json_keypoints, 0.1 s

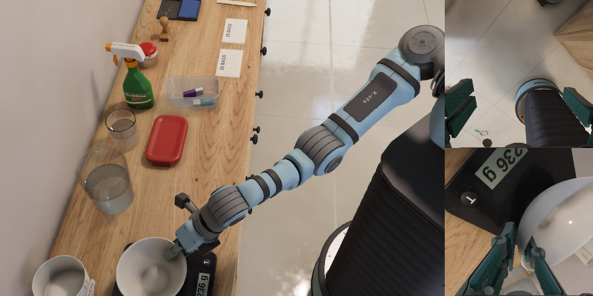R 646 -293 59, 44 -29 -85, 90 11 42, 12. L 552 212 66, 0 0 -100, 0 -100 0, 120. Camera 795 98 991, -35 -48 -80, -79 61 -2
{"right": {"points": [594.0, -258.0, 160.9, 631.9, -294.6, 51.9, 660.7, -291.2, 65.5]}, "left": {"points": [552.3, 211.7, 185.9, 552.3, 141.7, 65.9, 552.3, 281.7, 65.9]}}

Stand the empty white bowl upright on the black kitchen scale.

{"right": {"points": [593.6, -259.0, 160.5, 637.3, -294.6, 54.1, 655.4, -292.5, 62.8]}, "left": {"points": [552.3, 211.8, 185.6, 552.3, 141.9, 65.6, 552.3, 281.9, 65.6]}}
